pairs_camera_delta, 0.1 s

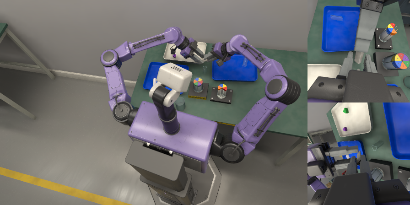R 283 -233 1318, -51 14 85, 79 47 40, 12. L 255 -233 1346, 76 51 40, -38 85 -36, 30. Base. Camera 1257, -17 -44 -88

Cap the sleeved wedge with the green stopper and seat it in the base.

R: position x=-6 y=+1 z=+5 rotation rx=+3.3 ry=+6.1 rz=-20.2 grip=-4 | L: position x=-27 y=-26 z=+9 rotation rx=-0.8 ry=-6.7 rz=-0.2 | base forward=+0 left=+0 turn_left=+0.0
